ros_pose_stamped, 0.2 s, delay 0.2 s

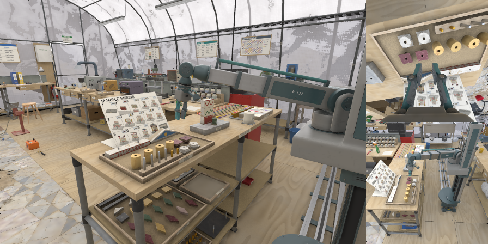R 624 379 1057, 15 4 -99, 13 99 6, 24. Base. Camera -16 1086 1294, 64 -72 -27, -75 -66 0
pose: {position: {x: 0.6242, y: 0.3791, z: 1.0574}, orientation: {x: 0.066, y: 0.995, z: 0.024, w: 0.074}}
gripper: {position: 0.0237}
base: {forward: 0.0000, left: 0.0000, turn_left: 0.000}

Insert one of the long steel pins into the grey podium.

pose: {position: {x: 0.5918, y: 0.4813, z: 1.0357}, orientation: {x: -0.106, y: 0.990, z: 0.016, w: 0.096}}
